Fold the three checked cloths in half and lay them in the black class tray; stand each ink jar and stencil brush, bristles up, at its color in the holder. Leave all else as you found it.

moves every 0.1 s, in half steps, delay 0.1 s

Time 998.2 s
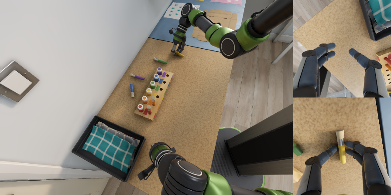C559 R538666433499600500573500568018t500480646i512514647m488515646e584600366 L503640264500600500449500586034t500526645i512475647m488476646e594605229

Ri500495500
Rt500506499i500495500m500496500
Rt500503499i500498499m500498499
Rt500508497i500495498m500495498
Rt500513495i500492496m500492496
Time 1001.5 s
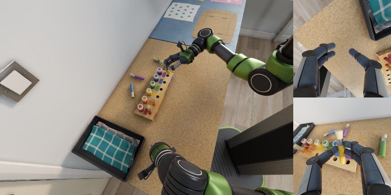C559 R514644382412547494506523597011t500483645i512511646m488511646e600606326 L503640264500600500449500586034t500526645i512475647m488476646e594605229

R464496414510478541500
R462496410510480543500
R463496404512482543500
R464498398514486541500
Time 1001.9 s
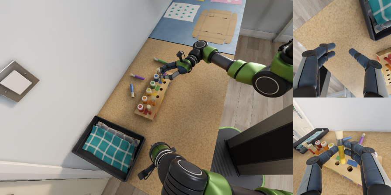C559 R507643366404524484488516598011t500483645i512511646m488511646e603605324 L503640264500600500449500586034t500526645i512475647m488476646e594605229

R468502397515490538500
R482516414516494532500
R496530440513496524500
R506536469
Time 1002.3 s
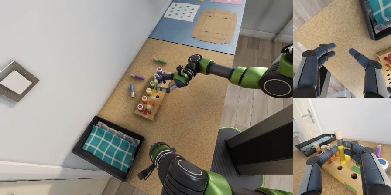C559 R502644350402505480481504598011t500483645i512511646m488511646e608605323 L503640264500600500449500586034t500526645i512475647m488476646e594605229

R507534489
R504522499500500500500
hold
R502502502
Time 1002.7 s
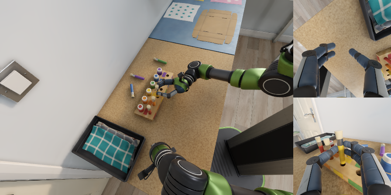C559 R503649348402501480480501598011t500483645i512511646m488511646e607605324 L503640264500600500449500586034t500526645i512475647m488476646e594605229

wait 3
R504500497
R503502495
hold
R504502497
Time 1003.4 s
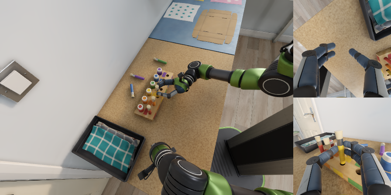C559 R503650348402502480480501598011t500483645i512511646m488511646e607605324 L503640264500600500449500586034t500526645i512475647m488476646e594605229

R502504500
R502504500
R502504500
R502504500
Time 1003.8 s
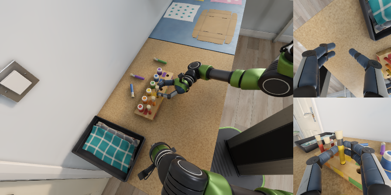C559 R503651347402502480480501598011t500483645i512511646m488511646e607605324 L503640264500600500449500586034t500526645i512475647m488476646e594605229

hold
hold
hold
R502502500
R502506500
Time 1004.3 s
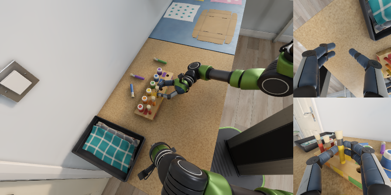C559 R503651348402502480480501598011t500483645i512511646m488511646e607605325 L503640264500600500449500586034t500526645i512475647m488476646e594605229

R502510500
R502512500
R502512498
R502510500
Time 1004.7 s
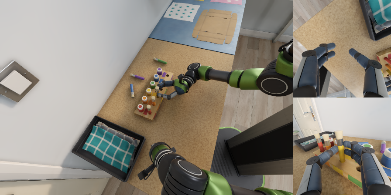C559 R503653348402502480480501598011t500483645i512511646m488511646e606605325 L503640264500600500449500586034t500526645i512475647m488476646e594605229

R502508500
hold
R502502500
hold
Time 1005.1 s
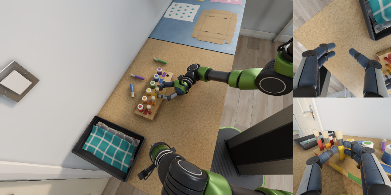C559 R503655348402502480480501598011t500483645i512511646m488511646e605605326 L503640264500600500449500586034t500526645i512475647m488476646e594605229

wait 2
Rt500506498i500494498m500495498
Rt500501500i500499500m500499500
Rt500498500i500502500m500502500
Rt500497500i500503500m500503500
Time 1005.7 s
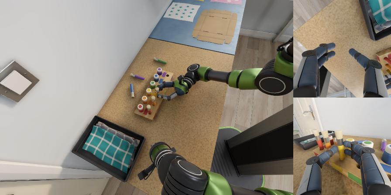C559 R503655348402502480480501598013t500481645i512512647m488512646e605605326 L503640264500600500449500586034t500526645i512475647m488476646e594605229

Rt500496500i500504500m500504500
Rt500492500i500511500m500510500
Ri500511500m500511500
Rt500497500
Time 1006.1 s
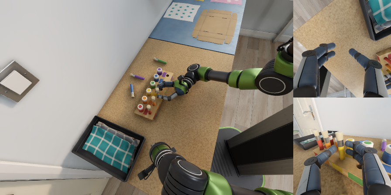C559 R503655348402502480480501598025t500476645i512518647m488518646e605605326 L503640264500600500449500586034t500526645i512475647m488476646e594605229

Ri500505500
hold
hold
hold
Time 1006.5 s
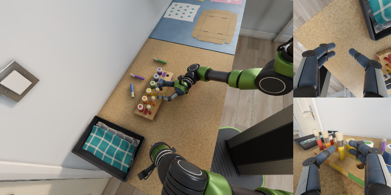C559 R503655348402502480480501598033t500474645i512525647m488524646e605605326 L503640264500600500449500586034t500526645i512475647m488476646e594605229

Rt500499500
hold
R504498499
R508494499
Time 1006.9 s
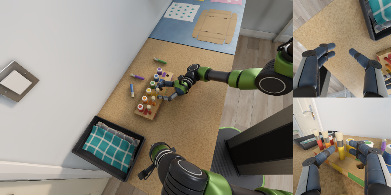C559 R503655348402502480480501598034t500474645i512525647m488524646e605605326 L503640264500600500449500586034t500526645i512475647m488476646e594605229

R514490500
R520486501500502502500
R525484507500500498500
R532478514501496492500
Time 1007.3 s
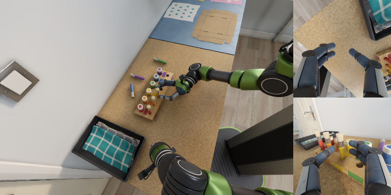C559 R506653348402502480480501598034t500474645i512525647m488524646e607605324 L503640264500600500449500586034t500526645i512475647m488476646e594605229

R530480524499492480500
R524488531500490468500
R518496540499492460500
R513498549498496456500
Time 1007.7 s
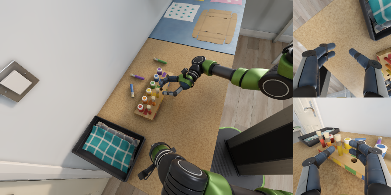C559 R510651353405518475476505597034t500473645i512525647m488524646e606605322 L503640264500600500449500586034t500526645i512475647m488476646e594605229

R510492557498504456500
R508484561498510456500
R505476566498516458500
R501470566497520460500
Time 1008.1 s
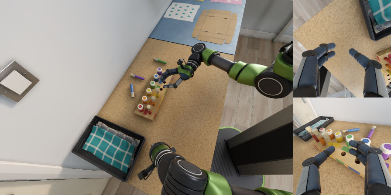C559 R512650363412542479482512598034t500473645i512525647m488524646e604605323 L503640264500600500449500586034t500526645i512475647m488476646e594605229

R499466567497524462500
R497464565495528464500
R492464562495530466500
R490466560495530464500
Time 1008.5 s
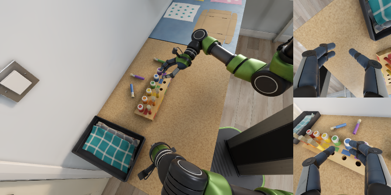C559 R511644375421560491501516599034t500473645i512525647m488524646e602606326 L503640264500600500449500586034t500526645i512475647m488476646e594605229

R490474558495528464500
R492482558495526464500
R492494558497524462500
R492504558497522460500
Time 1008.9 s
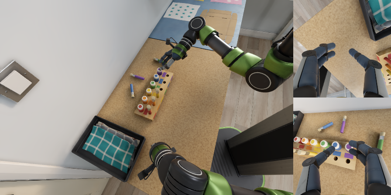C559 R509642386435576500520517597034t500473645i512525647m488524646e598606332 L503640264500600500449500586034t500526645i512475647m488476646e594605229

R492514560499520460500
R494522561498518458500
R494524563498516458500
R497526565498516458500
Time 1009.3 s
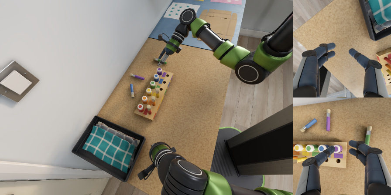C559 R508646396456590505534511593034t500473645i512525647m488524646e591606342 L503640264500600500449500586034t500526645i512475647m488476646e594605229

R499526567496516458500
R499526567494516456500
R499522569492516459500
R499514571493516461500
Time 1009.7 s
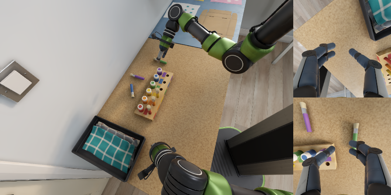C559 R508650407478597505544505590034t500473645i512525647m488524646e584604351 L503640264500600500449500586034t500526645i512475647m488476646e594605229

R500514563491516465500
R504522544492512471500
R503530524493508481500
R501532510497504492500
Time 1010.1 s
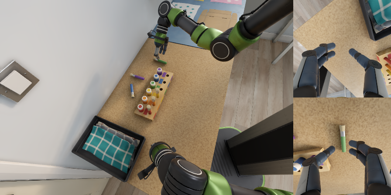C559 R509654417499600501552500586034t500473645i512525647m488524646e574599363 L503640264500600500449500586034t500526645i512475647m488476646e594605229

R499524504500500500500
hold
R500504500502500502500
hold
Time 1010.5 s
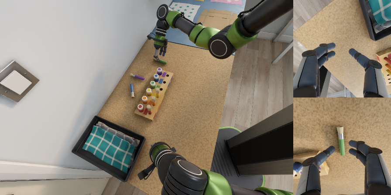C559 R508658418500600500552500585034t500473645i512525647m488524646e572598366 L503640264500600500449500586034t500526645i512475647m488476646e594605229

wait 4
R502496498
hold
hold
hold
R502508498
R500520498
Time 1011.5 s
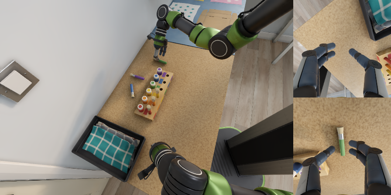C559 R508658418500600500552500585034t500473645i512525647m488524646e572598365 L503640264500600500449500586034t500526645i512475647m488476646e594605229

R500528498
R498530500
R500528500
R500522500
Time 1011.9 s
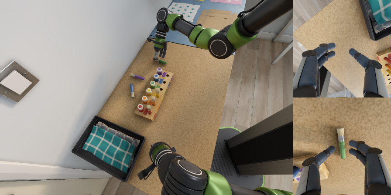C559 R508663418500600500552500585034t500473645i512525647m488524646e571598366 L503640264500600500449500586034t500526645i512475647m488476646e594605229

R502516498
R502510498
hold
hold
